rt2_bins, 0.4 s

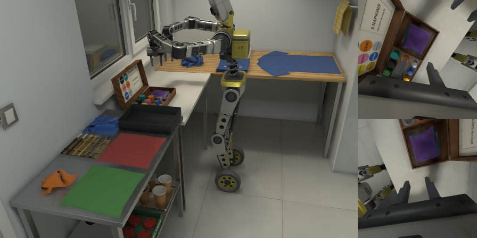R 441 66 274, 0 9 -100, 100 -3 0, 39. L 481 223 291, 4 -15 -99, -97 -23 0, 51. Base. Camera -233 2149 959, 25 -84 -48, -96 -26 -5

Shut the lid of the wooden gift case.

0 117 99 129 125 128 121 155 153 135 140 117 126 175 127 128 128 128
